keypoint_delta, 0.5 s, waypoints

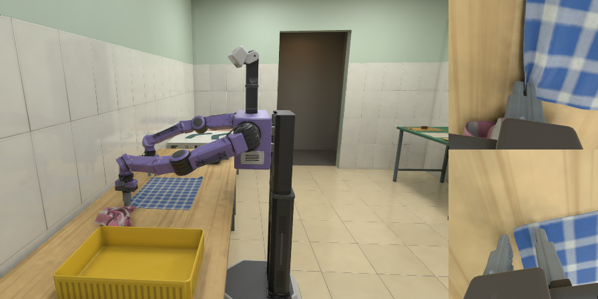R -460 587 1743, 5 100 -1, 99 -5 -9, 30. L -482 595 1314, -5 100 0, 99 5 -9, 2. Base. Camera 616, 0 24 97, 100 1 0

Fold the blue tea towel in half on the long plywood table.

R497513500 L500501500495500500504500500 B500500500
